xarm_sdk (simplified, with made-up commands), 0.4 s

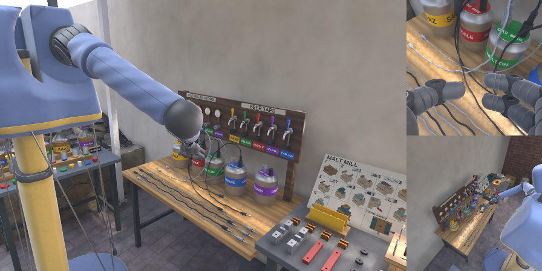R 640 -238 254, 53 48 -70, 66 -75 -1, 22, tips 0 -23 159, 15 21 160, -15 21 160. Base. Camera -210 -1355 845, 61 73 -31, 77 -63 2
arm.set_servo_cartesian([640.2, -238.3, 254.4, -179.3, -45.4, 40.9])
arm.set_gripper_position(124)
arm.move_thumb(0.0, -23.3, 158.6)
arm.move_index(15.2, 21.5, 160.4)
arm.move_middle(-15.2, 21.5, 159.6)
base.move(0.0, 0.0, 0.0)

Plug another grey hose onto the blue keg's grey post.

arm.set_servo_cartesian([644.9, -356.0, 216.1, -179.2, -29.5, 55.7])
arm.set_gripper_position(125)
arm.move_thumb(0.0, -23.4, 158.6)
arm.move_index(15.2, 22.2, 159.6)
arm.move_middle(-15.2, 21.4, 159.6)
base.move(-0.2, -0.1, 0.0)
